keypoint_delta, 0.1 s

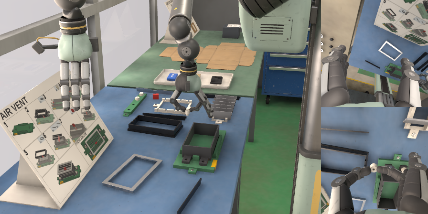R 88 608 1419, 0 100 0, 99 0 -11, 11, tips 0 -17 129, 23 85 142, 0 12 131, -23 82 144. L -201 354 955, 0 100 -1, -6 1 100, 126, tips 0 76 145, 23 -74 147, 0 -74 147, -23 -74 147. Base. Camera 679, -1 38 92, 100 2 0

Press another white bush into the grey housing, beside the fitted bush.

R527509473510499495488499503t500520487i500500500m500469475r500500500 L500500500 B500500500
